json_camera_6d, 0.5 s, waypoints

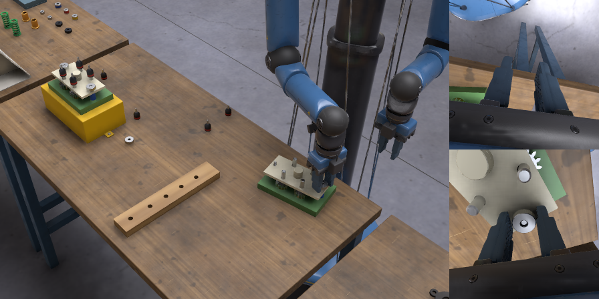R 268 93 1576, 0 73 68, 85 -37 39, 33. L 456 3 1604, 0 73 68, 72 47 -51, 30. Base. Camera 1215, 0 -73 -68
{"right": {"position": [0.268, 0.093, 1.576], "rotation": [-0.534, -0.574, 0.620, 0.846, -0.366, 0.389], "gripper": 0.033}, "left": {"position": [0.456, 0.003, 1.604], "rotation": [0.695, -0.493, 0.524, 0.719, 0.475, -0.507], "gripper": 0.030}, "base": [0.000, 0.000, 0.000]}

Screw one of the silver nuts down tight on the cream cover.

{"right": {"position": [0.268, 0.093, 1.575], "rotation": [-0.996, -0.055, 0.064, 0.084, -0.683, 0.726], "gripper": 0.000}, "left": {"position": [0.456, 0.003, 1.604], "rotation": [0.695, -0.493, 0.524, 0.719, 0.475, -0.507], "gripper": 0.030}, "base": [0.000, 0.000, 0.000]}
